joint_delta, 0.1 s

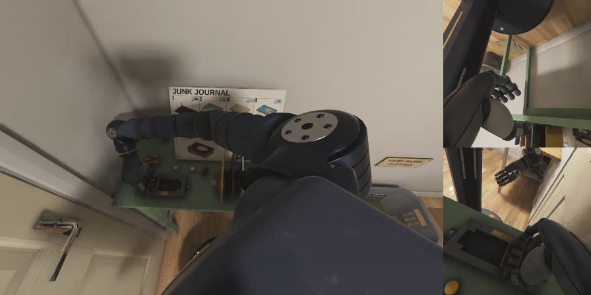R joints 54 16 -66 57 92 -97 -85, 466 -91 34, -25 -19 -95, -60 80 0, 30, tips 15 16 125, 15 76 125, 6 45 62, -10 43 56, -22 42 51. L joints -49 12 1 108 78 -70 100, 143 89 -29, 41 -91 5, 44 25 86, 50, tips 15 -14 124, 21 -79 125, 4 -79 125, -12 -80 122, -27 -82 109. Torso joints 811. Base. Head -51 56. Camera 95 -55 661, 35 -44 -83, -78 -63 0

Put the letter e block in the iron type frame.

R507485506477494517475485t501519497i502483497m500500500r500500500l500500500 L500500500500500500500501t500500500i500500500m500500500r500500500l500500500 B500500500
